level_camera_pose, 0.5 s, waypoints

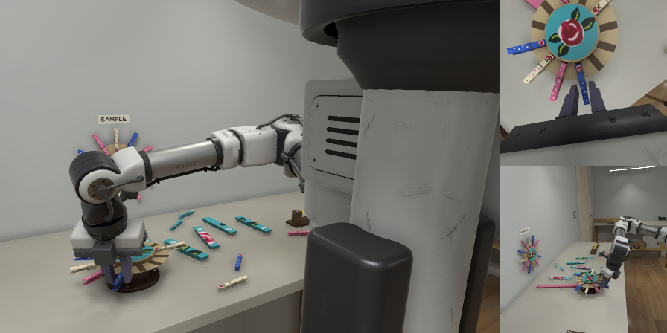R -239 336 598, -3 93 36, 100 0 7, 20. Base. Camera 398, 0 20 98, 100 -2 0
R440584399497593536600500507020 B500500500

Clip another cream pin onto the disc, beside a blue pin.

R463577414497593536600501507020
